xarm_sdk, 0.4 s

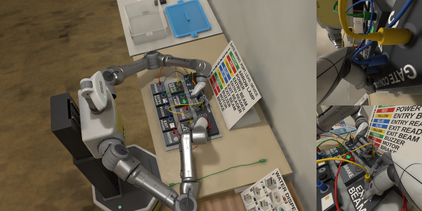R 510 -32 864, -38 48 -79, 81 59 -3, 10, tips 17 32 122, 18 70 123, 7 47 76, -11 44 69. L 599 48 869, 22 -74 -63, 94 33 -6, 11, tips 16 -31 122, 18 -70 123, 7 -47 76, -11 -44 68. Base. Camera 319 -890 2399, 2 56 -83, 97 -22 -13
right.set_servo_cartesian([510.3, -32.0, 863.7, -177.8, -37.5, 124.8])
right.set_gripper_position(86)
right.move_thumb(16.6, 31.6, 121.7)
right.move_index(18.0, 69.8, 122.5)
right.move_middle(6.8, 46.6, 76.1)
right.move_ring(-10.8, 44.3, 68.8)
left.set_servo_cartesian([599.5, 48.2, 868.9, -174.8, 50.6, 113.4])
left.set_gripper_position(94)
left.move_thumb(16.5, -31.1, 122.1)
left.move_index(17.9, -70.5, 123.2)
left.move_middle(6.9, -47.1, 76.2)
left.move_ring(-10.7, -44.4, 68.4)
base.move(0.0, 0.0, 0.0)

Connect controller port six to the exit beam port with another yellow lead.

right.set_servo_cartesian([510.7, -32.9, 868.6, -177.8, -37.6, 124.8])
right.set_gripper_position(155)
right.move_thumb(15.6, 26.0, 122.1)
right.move_index(16.8, 76.7, 123.7)
right.move_middle(6.5, 47.0, 79.2)
right.move_ring(-10.8, 43.0, 73.4)
left.set_servo_cartesian([598.0, 50.7, 875.2, -174.9, 50.7, 113.4])
left.set_gripper_position(148)
left.move_thumb(15.5, -26.3, 122.5)
left.move_index(17.3, -74.9, 123.7)
left.move_middle(6.9, -47.2, 80.1)
left.move_ring(-10.7, -43.5, 70.7)
base.move(0.2, -0.1, 0.0)
